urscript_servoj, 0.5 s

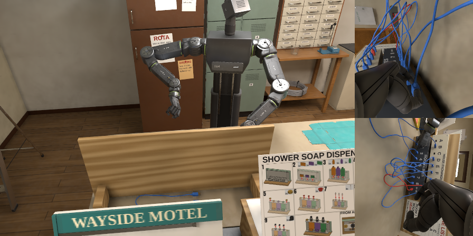R joints 62 79 -95 130 0 -46 27, 473 -302 184, 56 -47 -68, 64 77 0, 16, tips 14 19 91, 14 59 91, 5 36 62, -8 34 56, -18 33 50. L joints 62 22 -94 61 23 -13 -6, 677 68 71, 71 17 -68, -23 97 1, 5, tips 16 -26 91, 15 -49 93, 5 -38 52, -8 -36 47, -19 -35 42. Torso joints 815. Base. Camera 1737 30 1019, -82 -19 -54, -20 98 -4
servoj([1.0820, 1.3788, -1.6646, 2.2674, -0.0062, -0.8008, 0.4746]) # right
rq_move(205) # right
set_thumb([0.014, 0.019, 0.091]) # right
set_index([0.014, 0.059, 0.091]) # right
set_middle([0.005, 0.036, 0.062]) # right
set_ring([-0.008, 0.034, 0.056]) # right
set_little([-0.018, 0.033, 0.050]) # right
servoj([1.0752, 0.3789, -1.6405, 1.0671, 0.3962, -0.2319, -0.0986]) # left
rq_move(239) # left
set_thumb([0.016, -0.026, 0.091]) # left
set_index([0.015, -0.049, 0.093]) # left
set_middle([0.005, -0.038, 0.052]) # left
set_ring([-0.008, -0.036, 0.047]) # left
set_little([-0.019, -0.035, 0.042]) # left
set_torso([0.815])
set_base([0.000, 0.000, 0.0000])

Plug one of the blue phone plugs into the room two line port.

set_thumb([0.014, 0.018, 0.091]) # right
set_middle([0.005, 0.036, 0.063]) # right
servoj([1.1375, 0.3586, -1.7475, 1.0145, 0.4901, -0.1619, -0.1163]) # left
rq_move(255) # left
set_thumb([0.017, -0.038, 0.085]) # left
set_index([0.017, -0.038, 0.086]) # left
set_ring([-0.008, -0.037, 0.047]) # left
set_little([-0.018, -0.035, 0.043]) # left
set_base([0.000, 0.000, -0.0003])
